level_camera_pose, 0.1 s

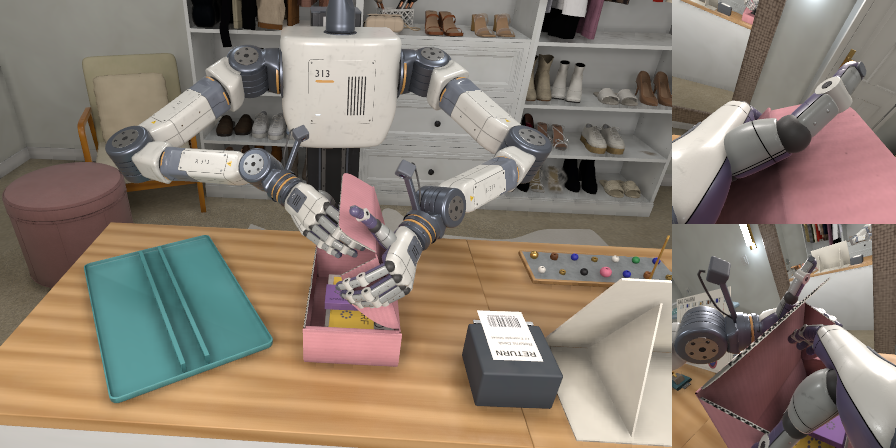R 50 459 756, 85 52 -4, 10 -24 -97, 96, tips 15 -23 118, 22 115 119, 4 116 120, -13 115 117, -28 113 96. L 25 471 607, -87 47 -15, -13 9 99, 0, tips 116 -41 50, 21 -54 125, 4 -55 126, -13 -53 121, -25 -56 108. Base. Camera 629, 1 51 86, 100 -2 0
R512615439585552496510476403096t500500500i500500500m500500500r500500500l500500500 L506618402413547485487509599000t500500500i500500500m500500500r500500500l500500500 B500500500

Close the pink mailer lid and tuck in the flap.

R507618439591539488498474404096t500501500m500499500l500500501 L502623402422561484489511599000t499499500i500500501m499500500r501499501l504503498
